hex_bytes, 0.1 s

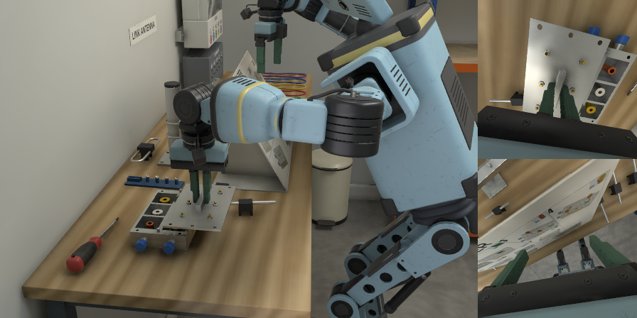R 84 334 1401, 0 100 0, 43 0 90, 110. L -83 504 929, 0 100 1, -99 0 15, 11. Base. Camera 1468, 0 41 91, 100 1 0

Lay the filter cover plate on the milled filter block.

8008008008008008000007E684A7FD800800800FFF800800800
